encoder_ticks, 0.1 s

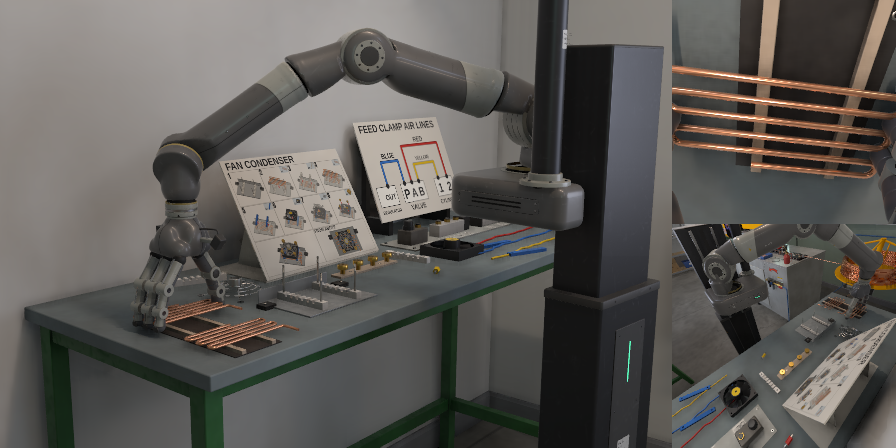R joints -60 66 0 58 -17 64 -58, 416 625 29, 0 1 -100, -19 98 1, 152, tips 0 -90 176, 30 88 178, 0 86 178, -30 84 179. Torso joints 849. Base. Camera -866 1416 466, 72 -67 -18, -68 -73 0
1365,2799,2051,2713,1852,2781,1383,152,0,-90,176,30,88,178,0,86,178,-30,84,179,849,0,0,2048

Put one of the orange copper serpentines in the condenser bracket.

1372,2739,2054,2778,1853,2773,1381,138,0,-75,180,30,79,180,0,79,181,-30,79,180,849,0,0,2048
